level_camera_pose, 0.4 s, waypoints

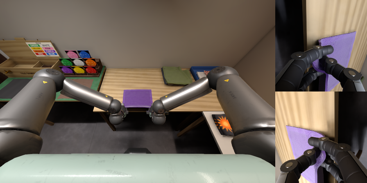R 119 675 346, 1 77 64, 0 64 -77, 0, tips 0 -8 145, 23 -13 140, 0 9 149, -23 -4 143. L -115 674 347, 1 77 64, 1 -64 77, 0, tips 0 5 144, 23 12 140, 0 -11 149, -23 5 142. Base. Head 0 52. Camera 1488, 0 79 61, 100 0 0
R530669337501577564500564423000t500500500i500500500m500500500r500500500 L471668337501577564501436577000t500500500i500500500m500500500r500500500 B500500500 E500500

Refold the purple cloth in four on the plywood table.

R530667338501583556499556417000t500526483m500477489r500494497 L471667338501583556501444583000t500477486i500499500m500524490r500503497
